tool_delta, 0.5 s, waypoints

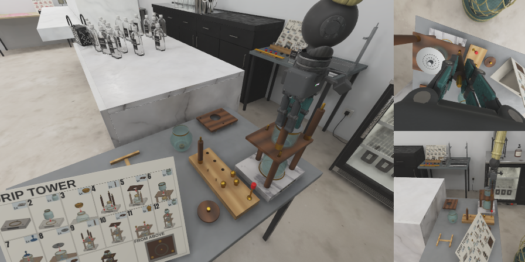R 249 294 399, 0 100 1, -84 1 -55, 18. Camera 1382, 0 64 77, 100 0 0

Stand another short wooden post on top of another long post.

R510497506500500500482
